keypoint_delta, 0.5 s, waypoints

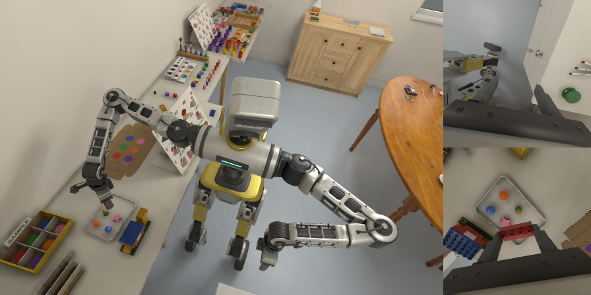R -395 993 553, 0 100 0, -62 0 79, 62. L 252 946 327, 0 100 0, -25 0 -97, 74. Base. Camera 1892, 7 74 67, 100 -10 0

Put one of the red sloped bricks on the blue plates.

R615501425519499542483500459 L500500500500500500500500500 B500500500
